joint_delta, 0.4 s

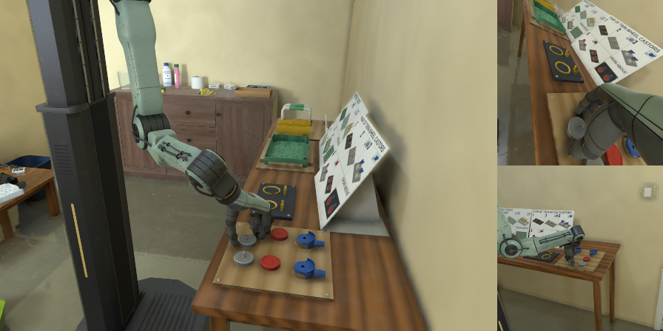R joints 50 5 92 37 -95 -86, 430 -220 829, 0 1 -100, 76 65 0, 58, tips 19 18 149, 31 94 150, 8 95 150, -14 48 80. Torso joints 745. Base. Camera 515 -1022 1363, -10 92 -38, 99 11 1

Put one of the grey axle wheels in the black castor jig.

R499501494499506496476t500506500i500491500m500491500r500500499 B500500500
